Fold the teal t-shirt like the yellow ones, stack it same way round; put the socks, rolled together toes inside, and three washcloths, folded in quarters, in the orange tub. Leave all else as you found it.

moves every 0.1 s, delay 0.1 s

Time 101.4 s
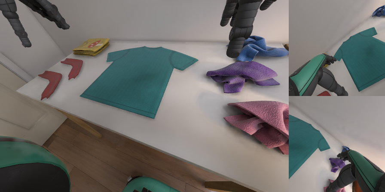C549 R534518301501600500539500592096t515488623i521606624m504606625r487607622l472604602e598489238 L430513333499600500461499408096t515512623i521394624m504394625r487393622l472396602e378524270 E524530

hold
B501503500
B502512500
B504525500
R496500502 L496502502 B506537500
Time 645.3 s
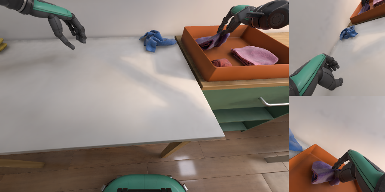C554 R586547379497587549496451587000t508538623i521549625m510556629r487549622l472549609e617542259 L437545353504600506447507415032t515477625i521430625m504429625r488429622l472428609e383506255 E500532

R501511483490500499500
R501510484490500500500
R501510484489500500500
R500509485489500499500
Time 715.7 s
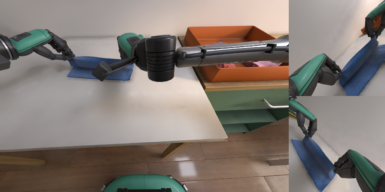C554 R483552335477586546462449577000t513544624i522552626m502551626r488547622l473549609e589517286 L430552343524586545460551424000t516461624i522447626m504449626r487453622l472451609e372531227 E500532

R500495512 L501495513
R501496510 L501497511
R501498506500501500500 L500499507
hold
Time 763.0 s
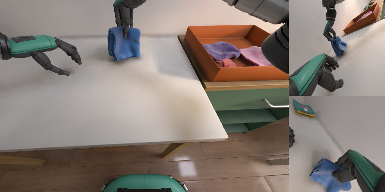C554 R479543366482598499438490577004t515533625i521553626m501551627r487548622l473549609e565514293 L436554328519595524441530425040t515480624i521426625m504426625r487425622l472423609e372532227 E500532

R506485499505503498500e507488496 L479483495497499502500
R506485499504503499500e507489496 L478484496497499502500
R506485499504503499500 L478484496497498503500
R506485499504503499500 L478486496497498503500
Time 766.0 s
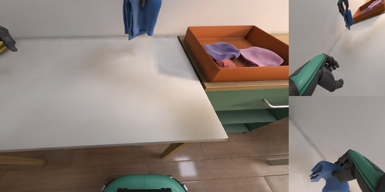C554 R497518367486594530459466585004t514533625i522553626m501551627r487548622l473549609e582500284 L399537322508599512447514416040t515480624i521426625m504426625r487425622l472423609e373536226 E500532

hold
R504499500501500500500
R507498501501501501500
R511498502501501501500
R514497503502502501500
R517497504502502501500
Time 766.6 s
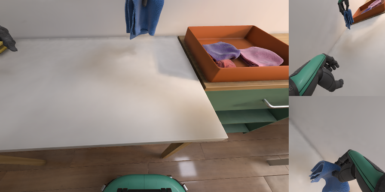C554 R498518367485594531460465585004t514533625i522553626m501552627r487548622l473549609e584501284 L399537322508599512447514416040t515480624i521426625m504426625r487425622l472423609e373536226 E500532

R518497504502502501500
R521497505502503500500
R523496505502503501500e512499493
R525496505503503501500
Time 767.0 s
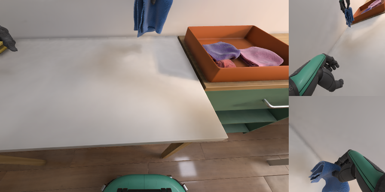C554 R507517370486592535464462585004t514533625i522553626m501552627r487548622l473549609e589502282 L399537322508599512447514416040t515480624i521426625m504426625r487425622l472423609e373536226 E500532

R527496506503504501500
R529495506503504501500
R530496506503504501500
R531497507503504501500
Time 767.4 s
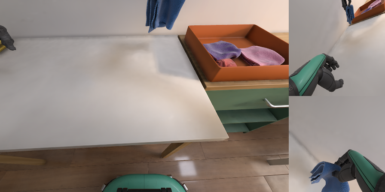C554 R519514372486591540469458585004t514533625i522553626m501552627r487548622l473549609e595502278 L399536321508599512447514416040t515480624i521426625m504426625r487425622l472423609e372536226 E500532

R533497507504504501500e515503490
R534497508504504502500e516505489
R536497507504505502500e515505489
R537501508503505501500e514507490
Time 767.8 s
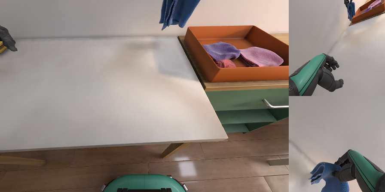C554 R531514376487589545474454585004t514533625i522553626m501552627r487548622l473549609e602505274 L399537322508599512447514416040t515480624i521426625m504426625r487425622l472423609e373536226 E500532

R537499508504505501500e514506489
R537500508504505501500e512506490
R538499508503505501500
R539500508503504500500
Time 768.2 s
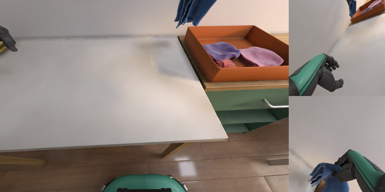C554 R549513380489585551482448583004t513534625i522553626m501552628r487548622l473549609e608508269 L399537322508599512447514416040t515480624i521426625m504426625r487425622l472423609e373536226 E500532

R539500509503504500500
R539500509503505501500
R538500508503505501500
R538500508504505500500e507502492
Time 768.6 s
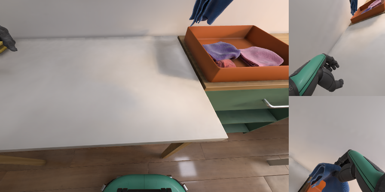C554 R565513384492583555488445582004t513534625i522553626m501552628r487548622l473549609e612511266 L399537322508599512447514416040t515480624i521426625m504426625r487425622l472423609e372536226 E500532

R538500508504505500500
R538500507503504500500
R537501507503504500500
R537500507503505501500
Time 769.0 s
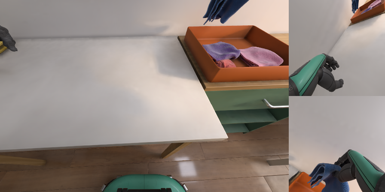C554 R582514388495581559493441580004t513534625i522553626m501552628r487548622l473549609e614513263 L399537322508599512447514416040t515480624i521426625m504426625r487425622l472423609e373536226 E500532

R536500506503505501500
R536501505503504500500
R537502505503503500500e502500499
R538502505503503500500
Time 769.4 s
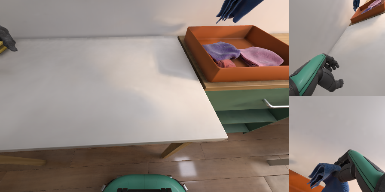C554 R596514390498578562498438578004t513534625i522553626m501552628r487548622l473549609e616515262 L399537322508599512447514416040t515480624i521426625m504426625r487425622l472423609e373536226 E500532

R536502505503504500500
R533505505502504500500
R529504505502503500500
R524505503502503500500
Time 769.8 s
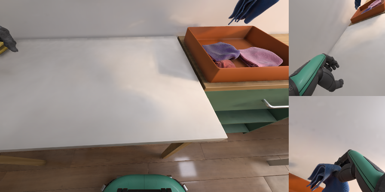C554 R614516393502576565503435576004t513534625i522553626m501552628r487548622l473549609e616516262 L399537322508599512447514416040t515480624i521426625m504426625r487425622l472423609e372536226 E500532

R519505502502503500500
R514506502502502499500
R509507502
R507510502501501500500
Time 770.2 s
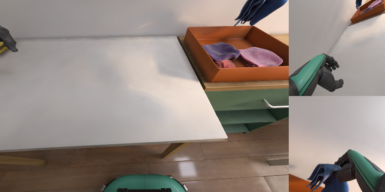C554 R622518395504574567505433574004t512534625i522553626m501552628r487548622l473549609e616518262 L399537322508599512447514416040t515480624i521426625m504426625r487425622l472423609e372536226 E500532

R505513501
R503513501
R502510501
hold
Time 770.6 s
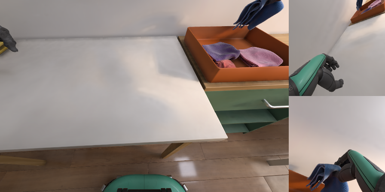C554 R625524395505574567506432573004t512534625i522553626m501552628r487548622l473549609e616520262 L399537322508599512447514416040t515480624i521426625m504426625r487425622l472423609e372536226 E500532

hold
R500499499
hold
hold
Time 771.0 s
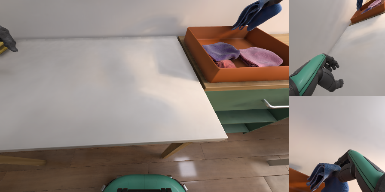C554 R625525395505574567506432573004t512534625i522553626m501552628r487548622l473549609e616520262 L399537322508599512447514416040t515480624i521426625m504426625r487425622l472423609e373536226 E500532

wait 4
R500500500
R499503501
R498508501500501500500
R498511501
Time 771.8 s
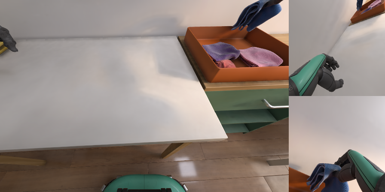C554 R625526396505574567506432573004t512534625i522553626m501552628r487548622l473549609e616520263 L399537322508599512447514416040t515480624i521426625m504426625r487425622l472423609e372536226 E500532

R499513502e500500500
R499515502501501499500
R498515502501502499500
R498517502
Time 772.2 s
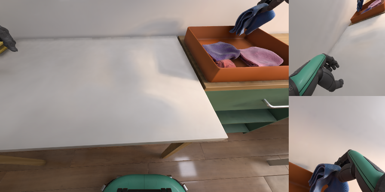C554 R624531396506573568506432573004t512534625i522553626m501553628r487548622l473549609e616521262 L399537322508599512447514416040t515480624i521426625m504426625r487425622l472423609e372536226 E500532

R498518503500501500500
R499518502
R500516500499501501500
R500514494498501501500
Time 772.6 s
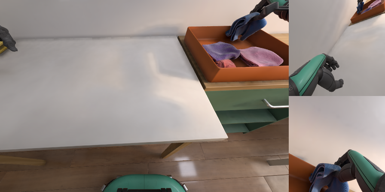C554 R623538397507574567507432573004t512534625i522553626m501553628r487548622l473549609e616524263 L399537322508599512447514416040t515480624i521426625m504426625r487425622l472423609e372536226 E500532

R500512488496501500500
R501509485495501500500
R501508485494500501500
R501507486494500501500
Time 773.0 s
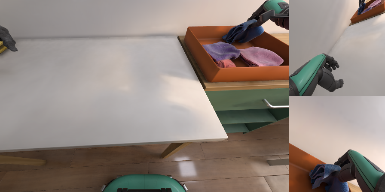C554 R623545393508577563508436577004t512534625i522553626m501552628r487548622l473549609e618525260 L399537322508599512447514416040t515480624i521426625m504426625r487425622l472423609e372536226 E500532

R501505487495500501500
R500504488495500501500
R499503490496500501500
R500501494
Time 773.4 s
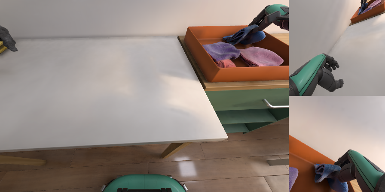C554 R624547388507581558509442581004t512534625i522552626m501552628r487548622l473549609e620525256 L399537322508599512447514416040t515480624i521426625m504426625r487425622l472423609e372536226 E500532

R500500498499499500500
hold
hold
hold
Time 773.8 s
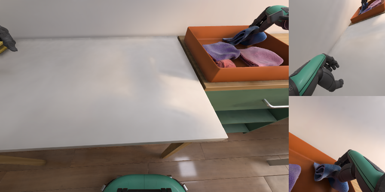C554 R624548386506583555509444583004t512534625i522552626m501552628r487548622l473549609e621524255 L399537322508599512447514416040t515480624i521426625m504426625r487425622l472423609e372536226 E500532

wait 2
R500501497498501500500
R500503494497501500500
R501504491496500501500
R501505490494500501500
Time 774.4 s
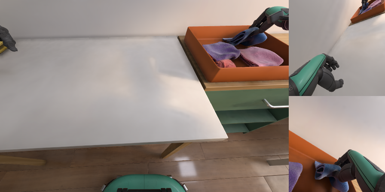C554 R623549384506585553509447584004t512533625i522552626m501552628r487548622l473549609e621524254 L399537322508599512447514416040t515480624i521426625m504426625r487425622l472423609e373536226 E500532

R500507490493500501500
R500508490494500501500
R501508490494500501500
R501509491493500501500
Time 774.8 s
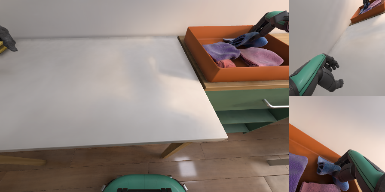C554 R624552380505589545510455589004t512533625i522552626m501552627r487548622l473549609e622524252 L399537322508599512447514416040t515480624i521426625m504426625r487425622l472423609e373536226 E500532

R500509492492500501500
R499509493493500501500
R500507495494500501500
R501506496495500501500
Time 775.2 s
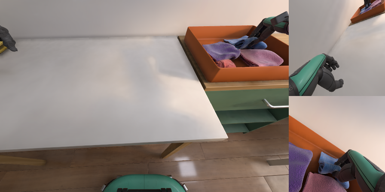C554 R624556376504593537510463592004t512533625i522552626m501552627r487548622l473549609e622524252 L399537322508599512447514416040t515480624i521426625m504426625r487425622l472423609e372536226 E500532

R500504497e500496500
R500501499499500500500
hold
hold
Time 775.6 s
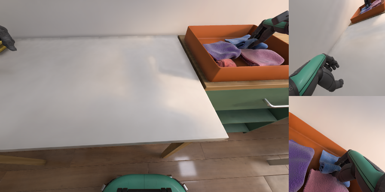C554 R624558375503595532510468594004t512533625i522552626m501552627r487548622l473549609e622523252 L399537321508599512447514416040t515480624i521426625m504426625r487425622l472423609e373536226 E500532

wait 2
Ri497479490 L500500500
R500499500t506531487i498487494m503492495r499505500l498505501
Rt503508497i499507501m501508499r500513501l498516501
R500498500t502489500i499518500m502518499r499521501l499523501
Rt502485499i499520499m501519498r500520499
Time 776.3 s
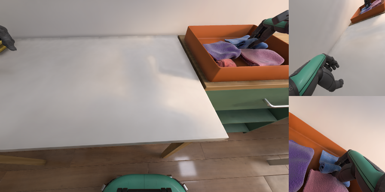C554 R624557375503595532511468594005t513534625i521554626m502554627r487553622l471554610e622523252 L399537321508599512447514416040t515480624i521426625m504426625r487425622l472423609e373536226 E500532

R500498500t502483499i500518497m502517498r501513499l501509499
R500498500t501492499i500509499m501507499r501507499l501506499
R500498500t500499500i500502500l501504499
R500498500i500498501
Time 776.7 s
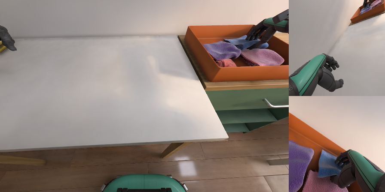C554 R624557375503595532511468594041t515519624i521575625m504575625r487572622l472572610e622523252 L399537321508599512447514416040t515480624i521426625m504426625r487425622l472423609e372536226 E500532

R500498500m500499500
hold
hold
hold
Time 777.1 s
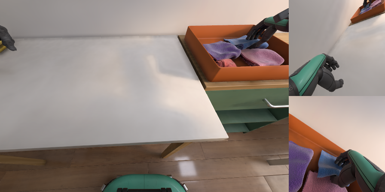C554 R624556375503595532511468594038t515520624i521573626m504574625r488574622l472576609e622522252 L399537321508599512447514416040t515480624i521426625m504426625r487425622l472423609e372536226 E500532

R500495499497500500500
R500490498495500500500
R499486497494500501500
R499484496493499501500
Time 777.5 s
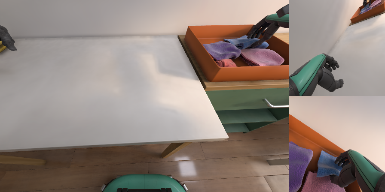C554 R624554375503596528511472595038t515520624i521573626m504574625r488574622l472576609e621522254 L399537321508599512447514416040t515480624i521426625m504426625r487425622l472423609e372536226 E500532

R499482496495498500500
R499482495497498500500
R499481495
R498480495499498500500
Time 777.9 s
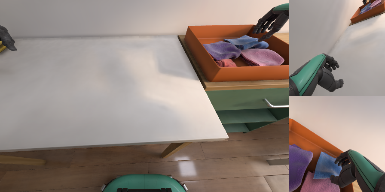C554 R624546373502598521509479597038t515520624i521573626m504574625r488574622l472576609e620519256 L399537321508599512447514416040t515480624i521426625m504426625r487425622l472423609e372536226 E500532

R498481495499497500500
R499481496
R499482497500498500500
R499483497
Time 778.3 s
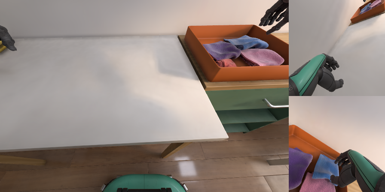C554 R623538371501598521506479598038t515520624i521573626m504574625r488574622l472576609e620517256 L399537321508599512447514416040t515480624i521426625m504426625r487425622l472423609e372536226 E500532

R499486497500499500500
R500488497500499500500
R500494498500499500500
hold
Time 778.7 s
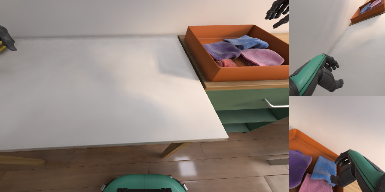C554 R623533370501598521504479598038t515520624i521573626m504574625r488574622l472576609e619516256 L399537321508599512447514416040t515480624i521426625m504426625r487425622l472423609e373536226 E500532

R500500500
hold
R499499500
R495498500500503500500
R490497501501506500500
R485496502501509500500
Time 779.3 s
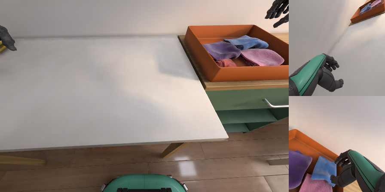C554 R622533370501598521504479598038t515520624i521573626m504574625r488574622l472576609e619516256 L399537321508599512447514416040t515480624i521426625m504426625r487425622l472423609e372536226 E500532

R481495502501511500500e499493500
R477495503501513499500
R476496504502515499500
R474498505502516499500
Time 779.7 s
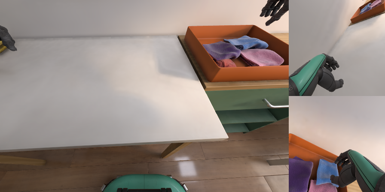C554 R614531371505597522521478595038t515520624i521573626m504574625r488574622l472576609e619513257 L399537322508599512447514416040t515480624i521426625m504426625r487425622l472423609e372536226 E500532

R473499505501517500500
R472499506501517500500
R472500506501517499500
R474501506502517499500
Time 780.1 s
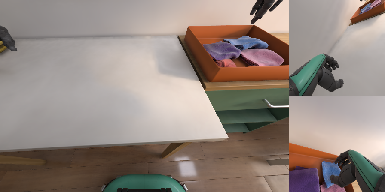C554 R603531373511597522543475587038t515520624i521573626m504574625r488574622l472576609e614511263 L399537322508599512447514416040t515480624i521426625m504426625r487425622l472423609e372536226 E500532

R476502506502516499500
R478503505501514499500e479490520
R481503505500512499500e479492518
R485501504500510499500
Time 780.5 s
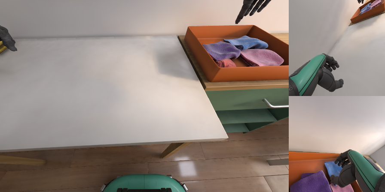C554 R592532376517596521562473574038t515520624i521573626m504574625r488574622l472576609e606508271 L399537322508599512447514416040t515480624i521426625m504426625r487425622l472423609e372536226 E500532

R489503503500507500500
R494501502501504500500
hold
hold
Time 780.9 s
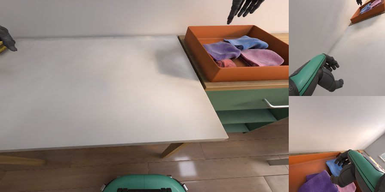C554 R588533377520596520570472566038t515520624i521573626m504574625r488574622l472576609e600507276 L399537322508599512447514416040t515480624i521426625m504426625r487425622l472423609e373536226 E500532

hold
R501500499499497500500
R503500498499495500500
R505500497499493501500
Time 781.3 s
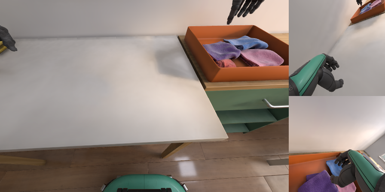C554 R588533377519596519568473568038t515520624i521573626m504574625r488574622l472576609e601507276 L399537322508599512447514416040t515480624i521426625m504426625r487425622l472423609e373536226 E500532

R506500496499492501500
R506501496499491501500
R507502496499490500500
R508502495499488500500
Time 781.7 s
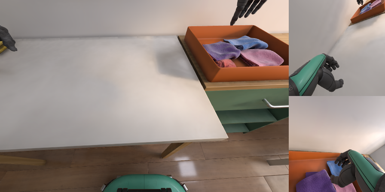C554 R590533376516597520559474576038t515520624i521573626m504574625r488574622l472576609e605508272 L399537322508599512447514416040t515480624i521426625m504426625r487425622l472423609e373536226 E500532

R508502494499487501500
R508502494499486501500
R508502494498486501500
R509503493498485501500e513503484
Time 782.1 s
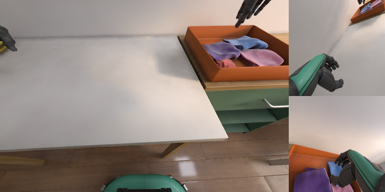C554 R593534374512597522545475586038t515520624i521573626m504574625r488574622l472576609e612511266 L399537322508599512447514416040t515480624i521426625m504426625r487425622l472423609e372536226 E500532

R508503493499484501500
R508503493499484501500
R508505492498484502500
R507504493498483501500
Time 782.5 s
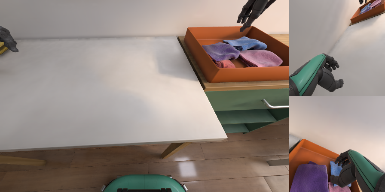C554 R596536371506598521522478595038t515520624i521573626m504574625r488574622l472576609e617514260 L399537322508599512447514416040t515480624i521426625m504426625r487425622l472423609e372536226 E500532

R506505493498483501500
R506505492498483500500
R506505492499484500500
R505505492499484500500
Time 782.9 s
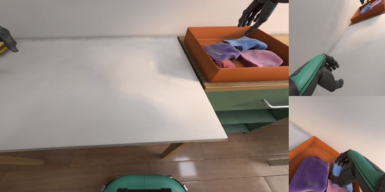C554 R599539368500598519497481598038t515520624i521573626m504574625r488574622l472576609e620516255 L399537322508599512447514416040t515480624i521426625m504426625r487425622l472423609e373536226 E500532

R505506492498484500500
R504506493498484500500
R504506493498485500500
R504506493499486500500
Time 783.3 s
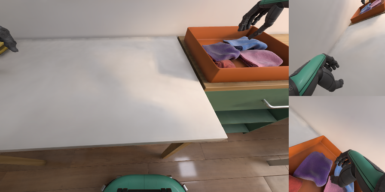C554 R601541364496599516475483595038t515520624i521573626m504574625r488574622l472576609e621519253 L399537322508599512447514416040t515480624i521426625m504426625r487425622l472423609e372536226 E500532

R503506493499487500500
R502506494499488500500
R502506494499489500500
R502505495499490500500
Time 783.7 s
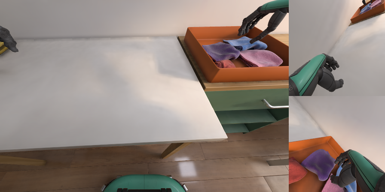C554 R602544362494599514457485589038t515520624i521573626m504574625r488574622l472576609e621520253 L399537322508599512447514416040t515480624i521426625m504426625r487425622l472423609e372536226 E500532

R502505496499491500500e499498502
R500504496499492500500
R500502497499494500500
R500500498
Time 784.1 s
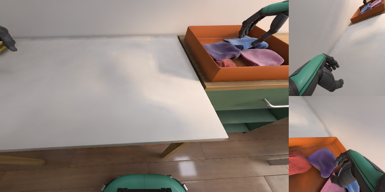C554 R603546359492599511446486583038t515520624i521573626m504574625r488574622l472576609e621519254 L399537321508599512447514416040t515480624i521426625m504426625r487425622l472423609e372536226 E500532

hold
hold
R500500500
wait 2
R499503499t500497500i500503500m500503501r500503500l500503500
R498507498500499499500
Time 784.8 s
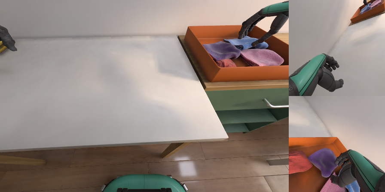C554 R603546359492599511445486582038t515520624i521573626m504574625r488574622l472576609e621519254 L399537322508599512447514416040t515480624i521426625m504426625r487425622l472423609e372536226 E500532

R497510498500498499500m500502500
R496511498500498500500
R496513498499498500500
R497514497499498499500
